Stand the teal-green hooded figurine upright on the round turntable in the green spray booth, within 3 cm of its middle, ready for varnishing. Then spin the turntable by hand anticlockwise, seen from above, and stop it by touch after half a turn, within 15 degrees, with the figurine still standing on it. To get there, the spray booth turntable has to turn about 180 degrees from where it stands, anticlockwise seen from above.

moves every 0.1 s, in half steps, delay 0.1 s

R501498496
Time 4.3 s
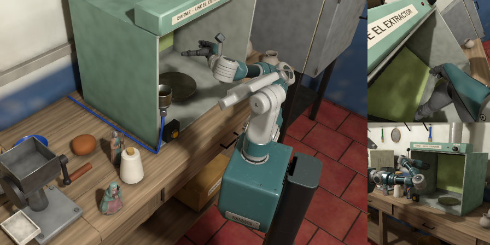C542 R518696571419523554557510582096t515488623i521606624m504606625r487607622l472604602e602721563

hold
R499500494
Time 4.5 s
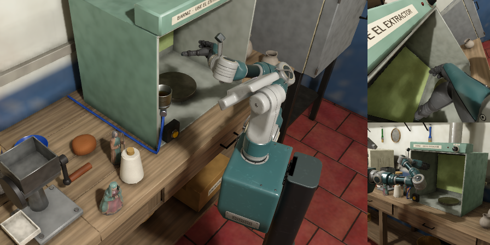C542 R518696571419523554557510582096t515488623i521606624m504606625r487607622l472604602e602721563

R497500495498498499500
R495502493497496497500
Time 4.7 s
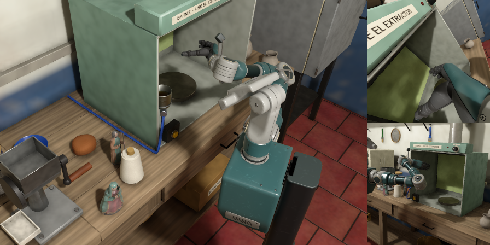C542 R518696571419523554557510582096t515488623i521606624m504606625r487607622l472604602e602721563

R496502492495496496500
R495506491495494496500
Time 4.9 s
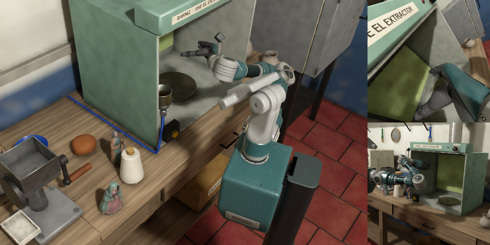C542 R517697570418525552556511582096t515488623i521606624m504606625r487607622l472604602e602721563

R495506488494492495500
R492508485492490494500e492518504
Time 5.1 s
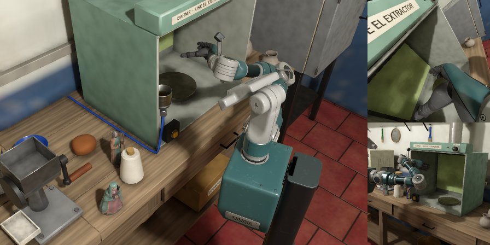C542 R517698570418527550554511583096t515488623i521606624m504606625r487607622l472604602e602721563

R490508484492490494500e488518505
R488508483491488492500e488518505
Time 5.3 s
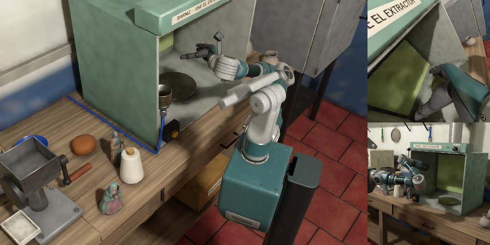C542 R516699568417531546551513585096t515488623i521606624m504606625r487607622l472604602e602721563

R488510480491486492500e489516501
R486508476489484491500e488512505
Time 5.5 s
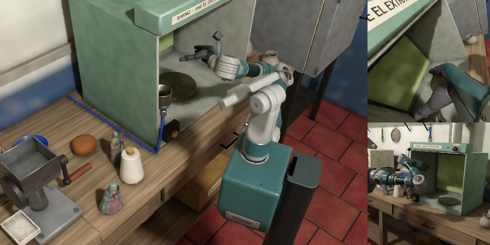C542 R515700567416534541548514586096t515488623i521606624m504606625r487607622l472604602e601722563

R485510472489482491500e485518506
R484508469489482491500e481514507
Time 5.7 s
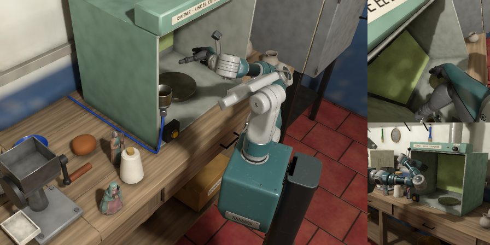C542 R514701565415539535544516588096t515488623i521606624m504606625r487607622l472604602e600722563

R484508466489480491500e483512504
R482504462491478490500e481508507
